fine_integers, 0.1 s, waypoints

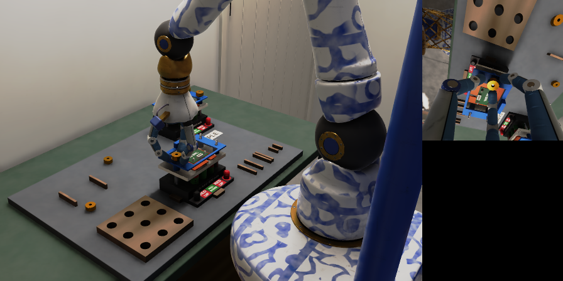R 414 31 124, 0 0 -100, 98 -19 0, 30, tips 0 -23 147, 20 11 147, -20 11 147. Base. Camera -161 666 630, 53 -70 -48, -79 -61 2
41401,3065,12416,-24235,-19927,14,3041,0,-2337,14662,2025,1149,14662,-1991,1145,14658,0,0,0

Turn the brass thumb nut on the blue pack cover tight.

41409,3086,12445,-21373,-22981,44,3069,0,-2346,14661,2065,1068,14661,-1998,1156,14654,61,-29,-3
